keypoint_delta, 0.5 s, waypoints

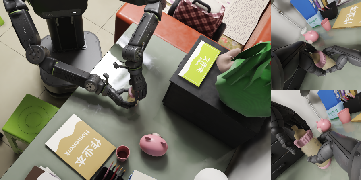R 116 1305 584, 95 21 23, 24 -1 -97, 49, tips 13 9 104, 18 70 105, 4 71 105, -10 71 102, -24 66 92. L 115 1249 586, -1 100 2, -38 -2 93, 70, tips 13 2 105, 18 -81 106, 4 -80 105, -10 -81 102, -24 -81 89. Camera 1370, 9 90 43, 100 -10 0

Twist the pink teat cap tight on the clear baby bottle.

R500500500504500486497501515t502536490i500481497m501489498r501495499l500499500 L500499499458502425546499566t500494500i500505501m500506500r500506500l500503502
